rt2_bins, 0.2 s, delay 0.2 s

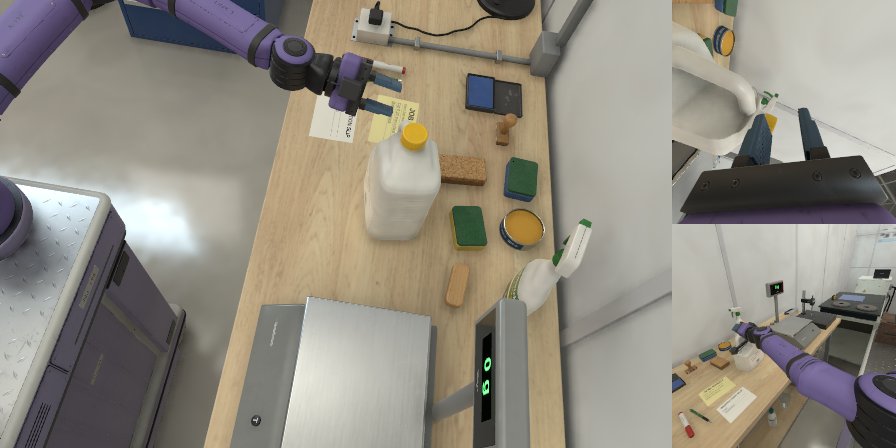R 517 -814 275, -11 -99 -13, 56 -17 81, 35. Camera -128 -756 993, 46 0 -89, 15 -99 7

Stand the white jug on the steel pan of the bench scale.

0 130 132 112 115 52 124 159
